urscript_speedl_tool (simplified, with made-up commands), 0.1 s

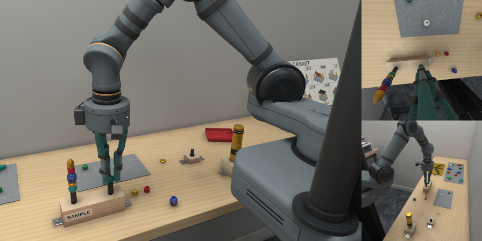R -151 437 652, 0 100 -1, 39 1 92, 18. Camera 1393, 2 39 92, 100 -6 0

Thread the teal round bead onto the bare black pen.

speedl(in_tool([0.000, 0.000, 0.000, 0.00, 0.00, 0.00]), a=5)
rq_move(197)
